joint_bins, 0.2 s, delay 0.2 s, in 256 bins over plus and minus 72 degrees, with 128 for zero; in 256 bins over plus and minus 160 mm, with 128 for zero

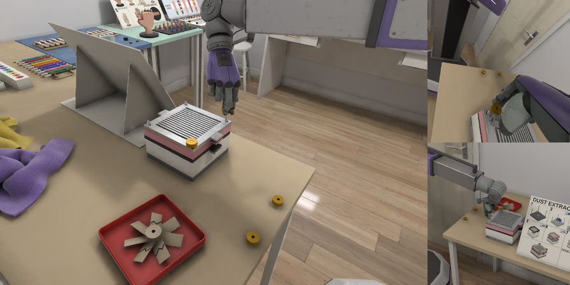R joints 7 83 221 25 -110 -136, 657 -14 904, 0 0 -100, -66 75 0, 18, tips 14 29 122, 23 60 122, 7 62 123, -8 29 64, -17 31 56. Torso joints 695. Base. Camera 391 517 1216, 40 -71 -58, -85 -52 5

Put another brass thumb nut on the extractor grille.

128 128 128 128 128 128 6 128 128 128 128 128 128 128 128 128 128 128 128 128 128 128 128 128 128 128
